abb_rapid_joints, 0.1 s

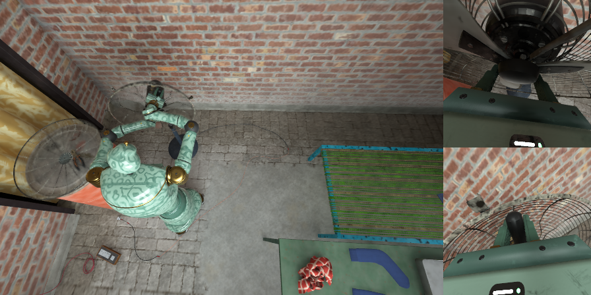R joints 101 18 -84 94 47 -106 -37, 656 -71 1294, 98 -16 -14, -21 -87 -45, 26. L joints 84 12 -91 81 60 -97 -73, 642 62 1022, 74 18 -65, 10 -98 -16, 72. Torso joints 372. Base. Camera -260 -539 2359, 40 3 -91, -1 -100 -4
T_ROB_R: MoveAbsJ [100.5,17.8,-83.6,94.1,47.4,-105.7,-37.3], vmax, fine, tool0;
T_ROB_R: g_MoveTo 26.4;
T_ROB_L: MoveAbsJ [84.2,12.4,-91.4,80.8,59.6,-97.4,-73.1], vmax, fine, tool0;
T_ROB_L: g_MoveTo 71.9;
Set_torso [372.1];
Set_base [0.0,0.0,0.0];

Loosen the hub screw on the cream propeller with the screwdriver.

T_ROB_R: MoveAbsJ [100.5,17.9,-83.6,94.2,47.4,-105.7,-37.3], vmax, fine, tool0;
T_ROB_R: g_MoveTo 16.7;
T_ROB_L: MoveAbsJ [84.7,9.8,-92.8,78.2,61.1,-101.6,-74.5], vmax, fine, tool0;
T_ROB_L: g_MoveTo 64.8;
